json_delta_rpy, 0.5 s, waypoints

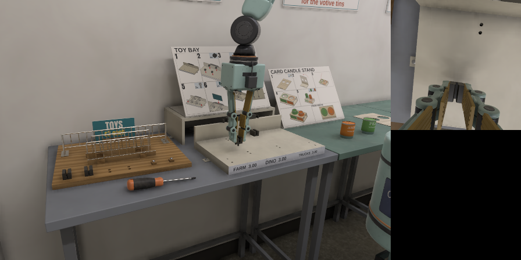R 471 -380 94, 3 0 -100, -100 2 -3, 22. Base. Camera 1006 392 411, -41 -86 -31, -90 43 0

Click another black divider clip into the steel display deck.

{"arm": {"position": {"x": -105.9, "y": 15.4, "z": -4.8}, "rotation": {"roll": 0.3, "pitch": 1.8, "yaw": -2.6}, "grip": 0.00}, "base": {"forward": 0.6, "left": 0.0, "turn_left": 0.0}}
